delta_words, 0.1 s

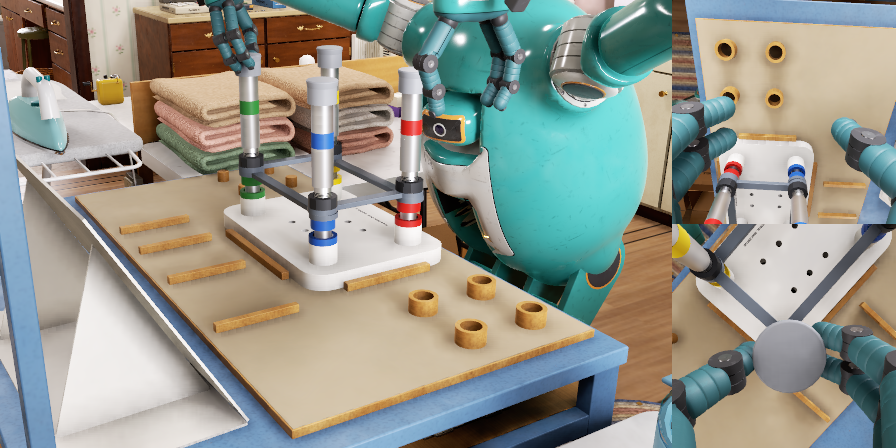R -140 223 1335, 32 94 -13, -26 -5 -97, 30, tips 0 -22 144, 12 25 146, -12 25 145. L 146 198 923, 1 100 1, -86 1 -50, 63, tips 0 40 145, 12 -40 146, -12 -40 146. Base. Camera 516, 0 35 94, 100 0 0

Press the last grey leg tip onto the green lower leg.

R right 1 up 3 tipaway 0 close 15t500535481i500468487m500468487 L left 1 up 1 tipaway 0 open 1t500500500i500500500m500500500 B500500500
